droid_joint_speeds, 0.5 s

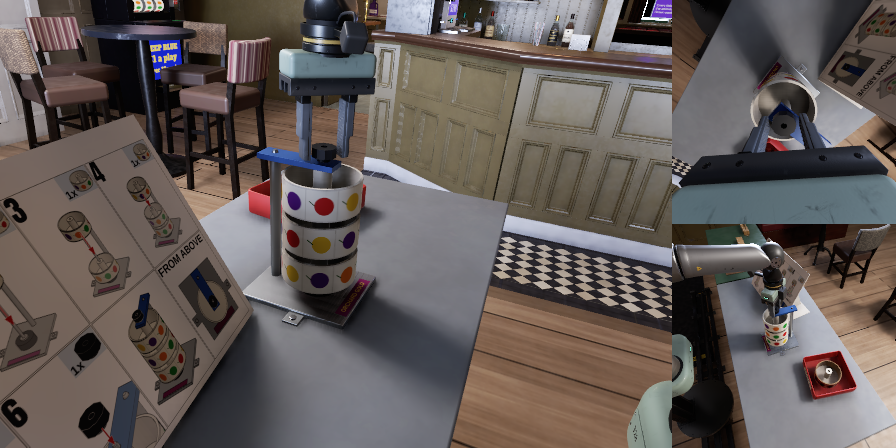R joints 20 25 24 76 -10 81 -133, 590 -36 226, 0 1 -100, 69 72 1, 43. Torso joints 452. Camera 350 503 410, 33 -83 -45, -92 -40 5

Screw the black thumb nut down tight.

[0.06, 0.02, 0.10, -0.01, -0.05, 0.02, -0.59, 1.00, 0.000]
